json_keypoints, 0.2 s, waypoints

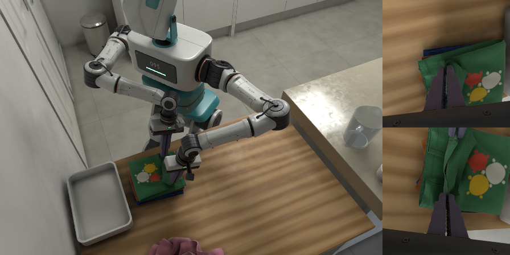R 340 152 885, 33 1 -94, 77 -59 26, 4. L 422 257 884, 12 -27 -96, 76 -59 26, 4. Base. Camera 877 655 1952, -52 -35 -78, -54 84 -2
{"right": {"points": [301.1, 150.1, 998.1, 331.3, 158.8, 881.7, 349.4, 144.8, 887.7]}, "left": {"points": [407.7, 289.3, 998.4, 431.2, 250.0, 886.8, 412.8, 264.3, 880.5]}, "base": [0.0, 0.0, 0.000]}

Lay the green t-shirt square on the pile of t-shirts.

{"right": {"points": [301.0, 150.1, 998.0, 325.5, 163.1, 879.6, 355.1, 140.3, 889.6]}, "left": {"points": [407.8, 289.3, 998.2, 434.4, 247.7, 887.6, 409.9, 266.8, 879.2]}}
